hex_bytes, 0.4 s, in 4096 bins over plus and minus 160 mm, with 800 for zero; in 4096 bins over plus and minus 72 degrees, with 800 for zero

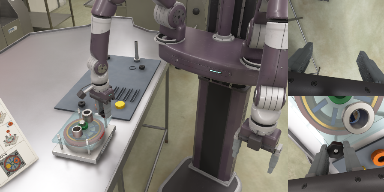R -189 720 941, 0 100 0, -79 0 62, 32. L 299 637 588, 0 100 0, 79 0 -61, 94. Base. Camera 1630, -2 56 83, 100 3 0

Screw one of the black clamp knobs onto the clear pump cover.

80080080080080080089D800800800800800800000800800800
